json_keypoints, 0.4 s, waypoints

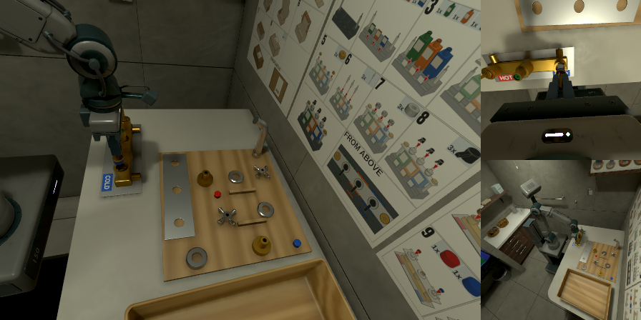R 357 73 1010, 1 0 -100, 0 -100 0, 7. Base. Camera 447 -379 1432, 33 63 -70, 94 -28 19
{"arm": {"points": [356.3, 72.7, 1130.1, 356.9, 86.5, 1010.1, 357.0, 59.8, 1010.0]}, "base": [0.0, 0.0, 0.000]}

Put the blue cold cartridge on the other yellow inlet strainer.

{"arm": {"points": [357.5, 75.0, 1128.1, 357.5, 85.1, 1008.1, 357.5, 65.1, 1008.1]}}
